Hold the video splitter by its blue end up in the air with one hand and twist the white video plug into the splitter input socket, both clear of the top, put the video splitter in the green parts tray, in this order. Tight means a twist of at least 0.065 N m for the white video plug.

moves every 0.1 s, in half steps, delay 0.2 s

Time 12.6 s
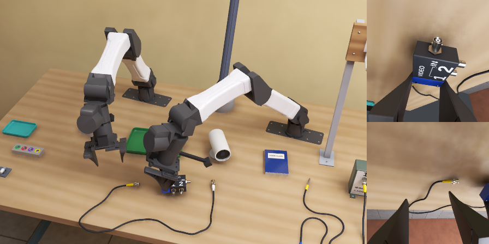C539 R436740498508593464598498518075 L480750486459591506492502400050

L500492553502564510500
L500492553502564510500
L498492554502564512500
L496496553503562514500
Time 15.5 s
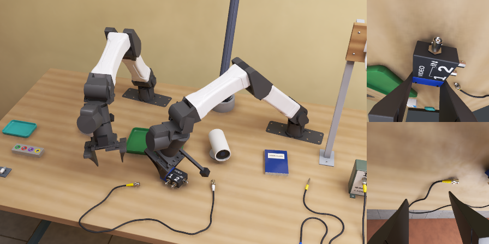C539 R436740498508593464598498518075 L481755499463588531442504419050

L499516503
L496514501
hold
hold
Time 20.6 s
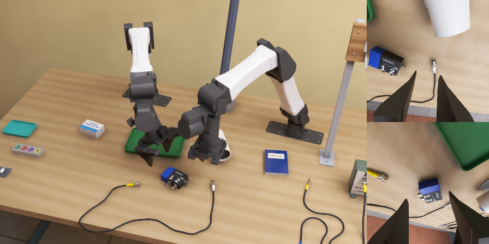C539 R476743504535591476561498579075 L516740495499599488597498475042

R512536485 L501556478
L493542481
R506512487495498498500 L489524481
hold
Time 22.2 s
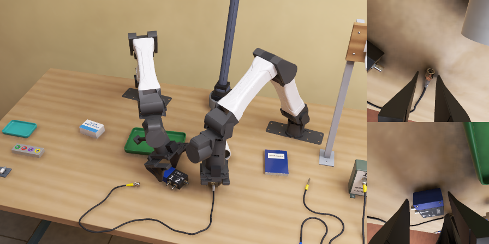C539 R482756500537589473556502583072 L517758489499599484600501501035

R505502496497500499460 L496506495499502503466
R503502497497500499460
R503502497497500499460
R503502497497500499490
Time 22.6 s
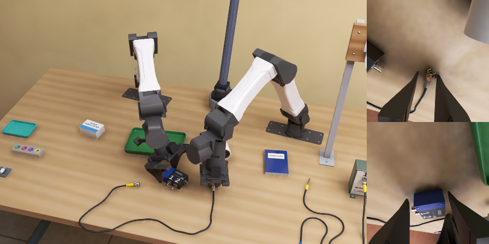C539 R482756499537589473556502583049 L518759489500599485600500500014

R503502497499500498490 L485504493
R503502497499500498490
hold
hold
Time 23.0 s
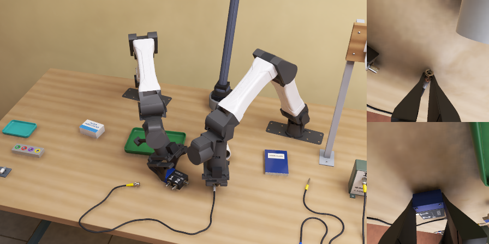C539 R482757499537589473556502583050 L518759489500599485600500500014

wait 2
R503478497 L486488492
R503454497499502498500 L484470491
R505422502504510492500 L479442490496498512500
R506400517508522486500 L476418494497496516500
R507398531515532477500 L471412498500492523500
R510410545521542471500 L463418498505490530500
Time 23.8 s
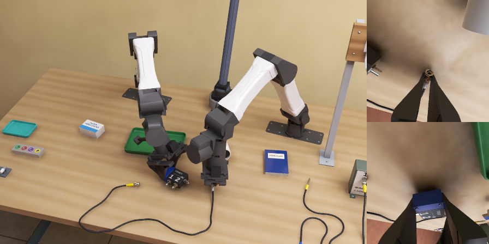C539 R482750497537588470558503582050 L516755487497598483600503500014

R513422553526546467500 L456428497507488536500
R517428553527548464500 L449432495506488540500
R523426551527550464500 L442428493505490543500
R524424549527550463500 L435424492502490546500
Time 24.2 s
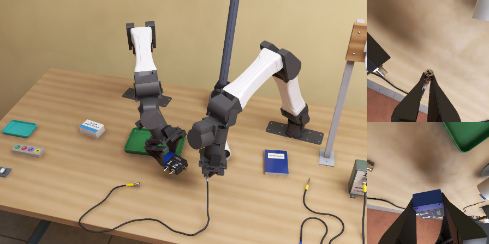C539 R482736502542585468572490568049 L511742485482597482598519504014

R523422547527550463500 L432418489501490549500
R523420547528550460500 L434414488501492551500
R523420547528548460500 L435408490501492551500
R523418547530548459500 L435404492502494552500
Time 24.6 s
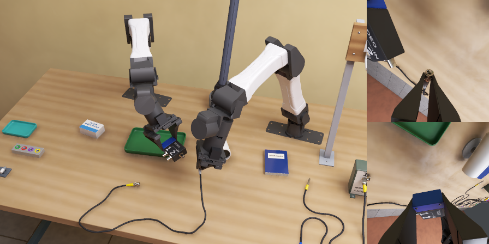C539 R483727507547582467582475552049 L504733485467593482593535508014

R524416549530546459500 L435398496502496552500
R525414551532546459500 L436392500502498552500
R525414552532546459500 L437388504502500552500
R526414554534546458500 L441384509502502552500
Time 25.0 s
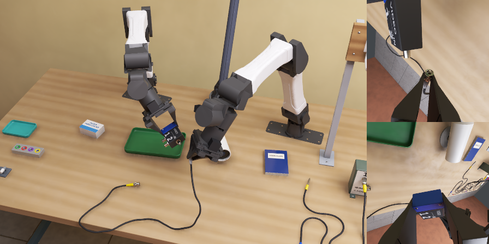C539 R485715513553577464585455527049 L496720484447583481582556511014

R525414552534544458500 L447386519503504550500
R524420549534542458500 L456394531503504544500
R522436530531534463500 L465416538502504533500
R519454510526526471500 L476442539502502523500
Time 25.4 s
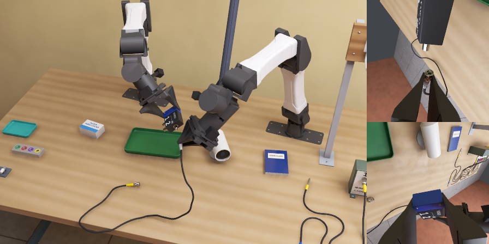C539 R487704519557573462580441507049 L490708485432571482571570511014

L485468529
R512482498 L491482516
R509492501507504491500
hold
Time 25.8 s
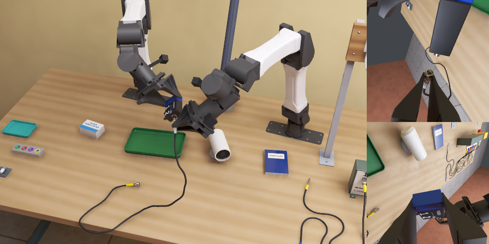C539 R489698521560570461572432490049 L487700491425564484563577511014

hold
hold
hold
hold
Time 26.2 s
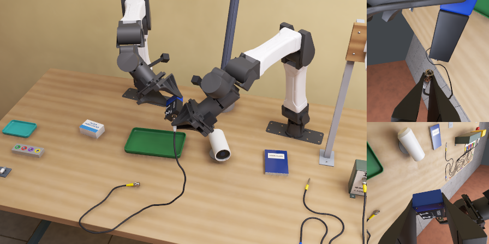C539 R489698521561570462572431488050 L487700491425564484563577511014

hold
hold
hold
R504494501494496496500 L495494504
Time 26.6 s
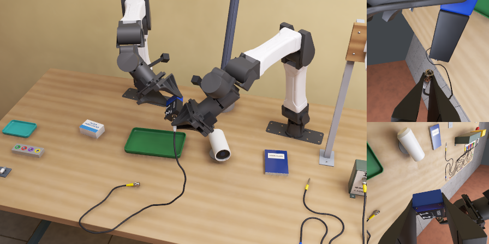C539 R489698521561570462572431488050 L487700491425564484563577511014

R504494499488494496500 L494496506
R504496499483494495500 L494500513
R502494495480492497500 L494502517497498503500
R502494493479492495500 L493502515
R501494491 L491500512
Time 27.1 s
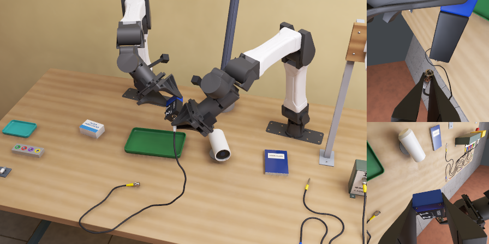C539 R489699522561568461571431491050 L487701494425564485563577511014

L492498503
hold
hold
hold
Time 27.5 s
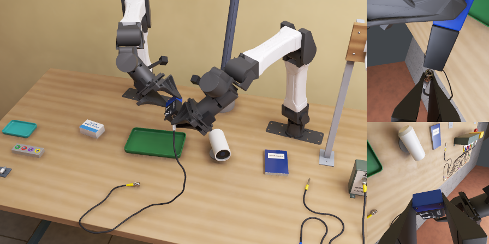C539 R489699521562566459571430495050 L487702495425564484563577511014

L495492498
L494494500499498504500
L493494505
L494494506
L495492508
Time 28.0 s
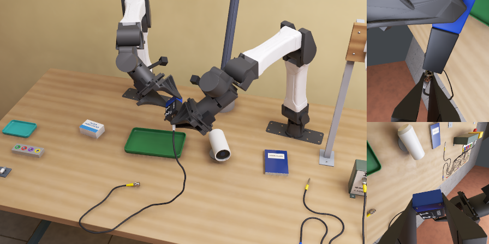C539 R489699521562566458571430495050 L486702495425564484563577511014

L495492508
L496492506498496505500
L496492506
L495492510498498507500
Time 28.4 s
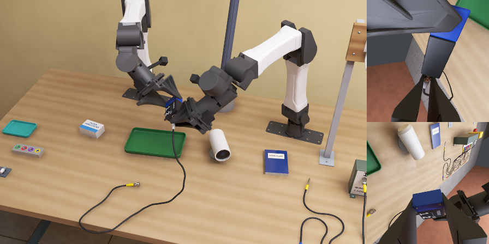C539 R489699521562566458571430495050 L486702497425564484563577511014

L495492515501502508500
L495492517502504510500
L497492520504504511500
L497492522504506511500
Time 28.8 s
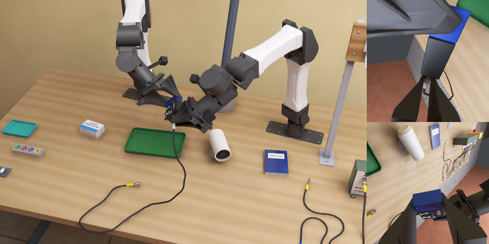C539 R489699521563566459571430495050 L486703497424562482561578511014

L497490522504506511500
L496490523504506511500
L496488523
hold
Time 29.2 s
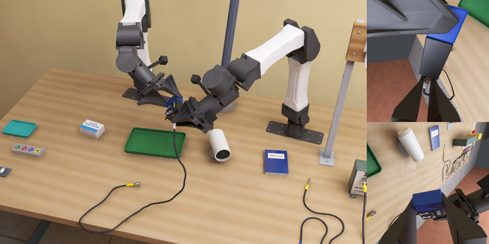C539 R489699522563566460570429495050 L487703498422560481559580511014

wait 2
L498494518505508502500
L500500517503506497500
L502500516
L502502518504506494500
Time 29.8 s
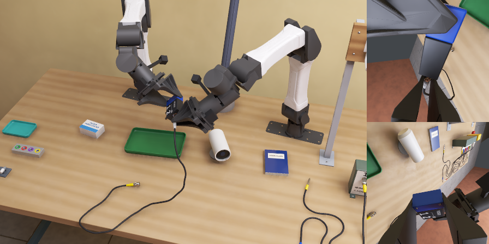C539 R489699522564566460570429495050 L487703498422559480558580511014

L504502518504508494500
L505502519504508492500
hold
L505502519
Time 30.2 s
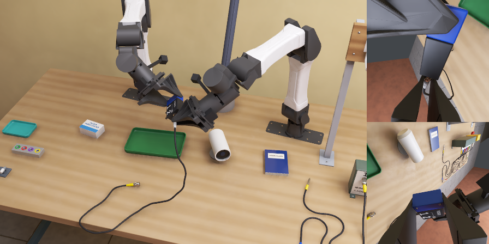C539 R489699522564566460570429495050 L487702498423561480560579511014

hold
hold
L505496519
L508492521
L510490522
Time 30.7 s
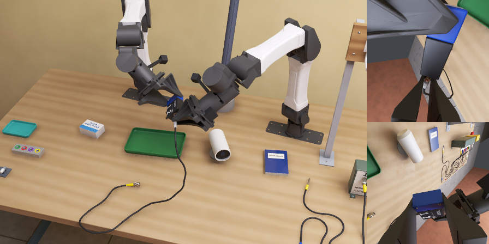C539 R489699522564565460570428495050 L487702498424562480561579510014

L510492522
L511494524
L509496524506508498500
L509498524
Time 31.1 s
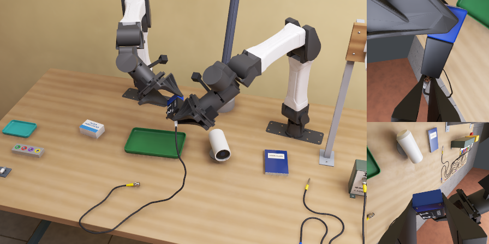C539 R490699522565565461569428495050 L488701498424562480561578510014

L507498525506508498500
hold
hold
L506500523
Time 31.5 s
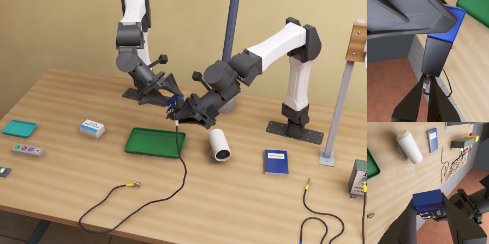C539 R490699523565565461569428495050 L489701499425562479562578510014

R494496483489502504500
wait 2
L504502524
L502506523508508497500
L502508523
L502510523
L502512523509508497500
L501512521
L501512521
hold
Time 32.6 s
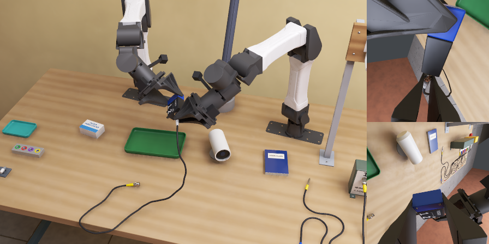C539 R490699523565565461569428496050 L489701499425563479562578510014

hold
L502508523508508497500
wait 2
L501510521
hold
L499512522
R495494481 L500512523509508497500
hold
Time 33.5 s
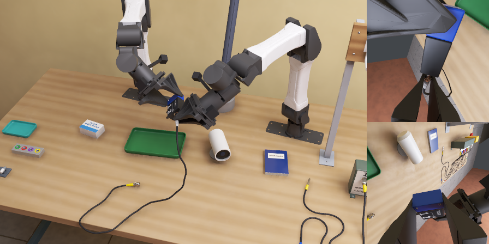C539 R490699523565565461569428495050 L489702499425563480562577510014

hold
L501508521508508497500
hold
hold
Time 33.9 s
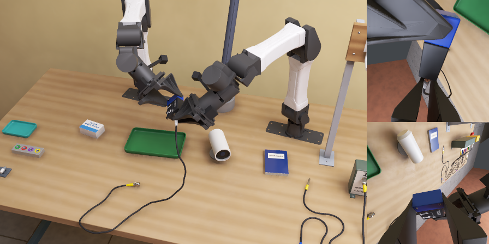C539 R489699523564566460570429496050 L488702500425563482562577511014

hold
R496490484491504488500 L504504511503504509500
R496488484491506476500 L504500511504502524500
R496484484491510463500 L504496511505500537500
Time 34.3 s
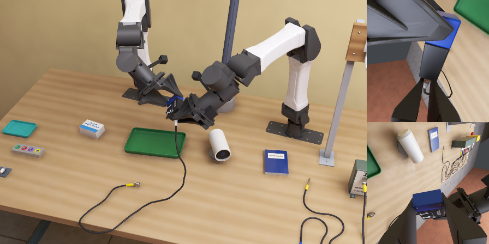C539 R489699523564566460570429495050 L488703500425563482562578511014

R497476480488512455500 L502486510502500546500
R495474474488514455500 L500480506501498549500
R492472471486516456500 L499478503500498551500
R488472468486518456500 L501476502500496551500
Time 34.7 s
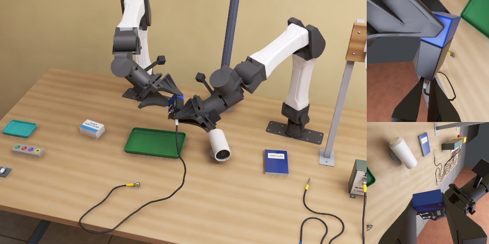C539 R490699524577550460551415491050 L489703502413546481544589515014

R486474469486518456500 L501474502498496554500
R486472467488520455500 L502472499498496554500
R488470466488520455500 L500466500496496555500
R488468466488520455500 L500460500495494557500
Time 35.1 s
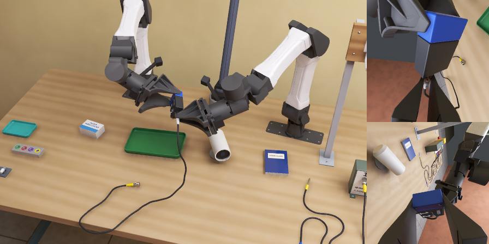C539 R490699524584532457531405489050 L489703502406527479523596518014

R488466466488522455500 L500454500494494560500
R488462466488522455500 L500450500493494562500
R486458467486524456500 L502442499492492565500
R486454469485524454500 L502434499490492567500
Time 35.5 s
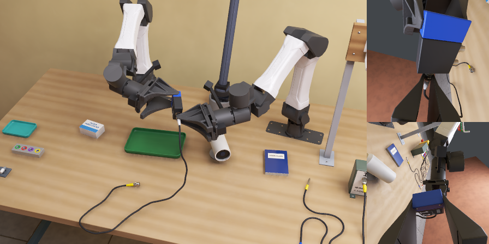C539 R490699524587515454509402485050 L488704501403508475503598521014

R487452471484524455500 L507430502490492567500
R488450472483522464500 L510428503490494559500
hold
R488454479
